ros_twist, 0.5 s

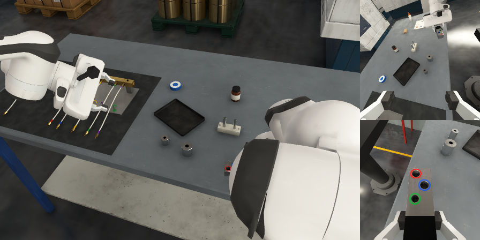R 532 -345 70, -1 71 -70, 99 10 9, 38. L 597 117 269, 21 -81 -54, -95 -4 -30, 80. Camera -16 -275 824, 68 18 -71, 20 -98 -6

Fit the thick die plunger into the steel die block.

right_twist: {linear: {x: 0.117, y: -0.011, z: 0.078}, angular: {x: 0.09, y: -0.77, z: -0.05}}
right_gripper: {position: 0.028}
left_twist: {linear: {x: 0.095, y: -0.217, z: -0.082}, angular: {x: -0.07, y: 0.19, z: 0.12}}
left_gripper: {position: 0.022}
